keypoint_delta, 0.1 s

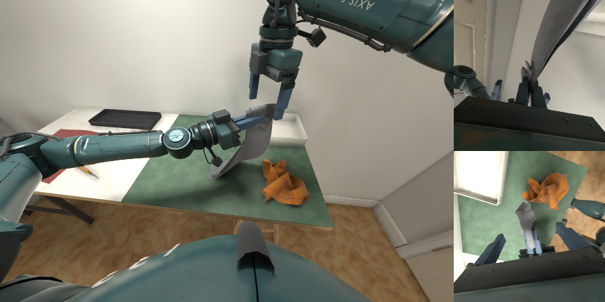R 96 180 358, 0 100 0, 39 0 -92, 104. L 78 221 353, 92 -8 40, -39 9 92, 7. Base. Camera 1176, 0 70 72, 100 0 0

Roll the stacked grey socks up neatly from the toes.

R500487500500500500500500500 L500500500502499494497500505 B500500500
